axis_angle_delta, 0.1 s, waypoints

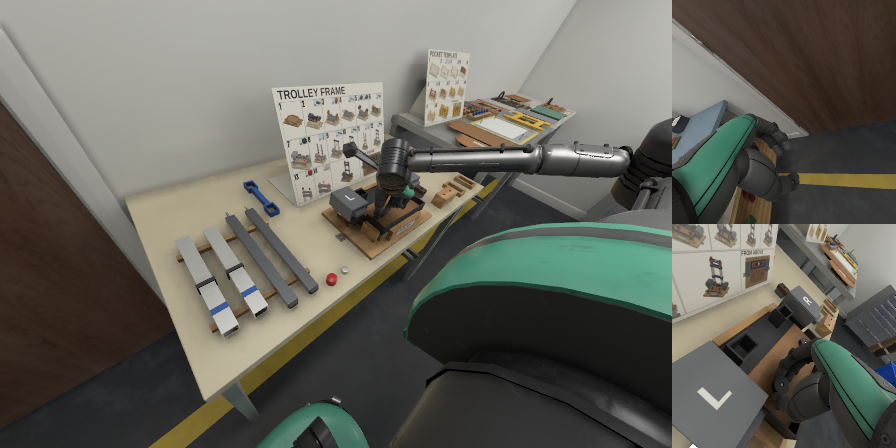R 391 -493 826, 1 -1 -100, 21 -98 1, 19, tips 13 31 124, 24 64 125, 6 65 125, -10 43 56, -22 42 51. L 391 497 929, 0 0 -100, -90 -44 0, 31, tips 15 -24 125, 24 -70 125, 6 -70 125, -10 -40 66, -21 -39 60. Base. Head -42 34. Camera 169 -59 1200, 46 -55 -69, -65 -74 16

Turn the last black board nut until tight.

right position: -0.2 0.1 0.0; rotation: 0.02 0.02 -1.00 17.5; gripper: 2.1; thumb: 0.1 0.0 0.0; index: 0.0 0.3 0.0; middle: 0.1 0.3 0.0; ring: 0.0 -0.1 0.1; little: 0.1 -0.1 0.1
left position: 0.0 0.0 0.0; rotation: 0.53 0.17 0.83 0.4; gripper: 3.1; thumb: 0.0 0.0 0.0; index: 0.0 -0.1 0.0; middle: 0.0 0.0 0.0; ring: 0.0 0.0 0.0; little: 0.0 0.0 0.0
base: 0.0 0.0 0.0
head: 0.9 0.1
